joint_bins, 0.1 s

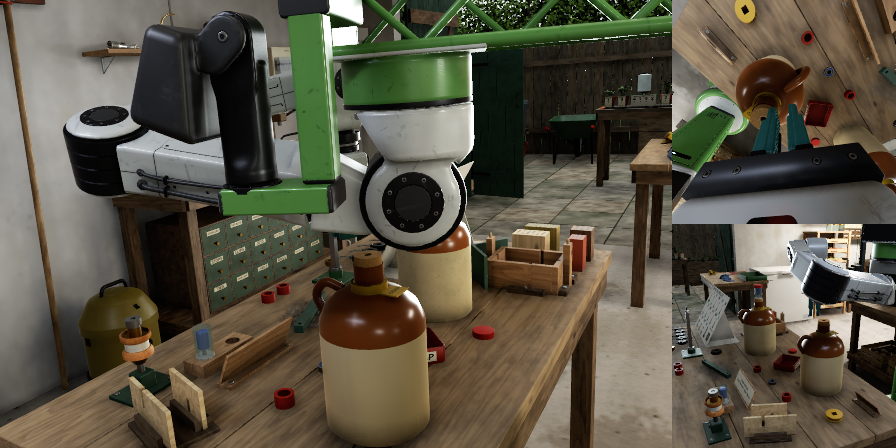R joints -8 98 70 135 -110 -98 8, 464 -213 320, 0 0 -100, 66 -75 0, 15. Torso joints 379. Base. Camera 251 664 551, 24 -94 -24, -97 -23 -8

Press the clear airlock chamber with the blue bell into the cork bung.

123 132 133 115 130 130 146 148 126 128 128 128
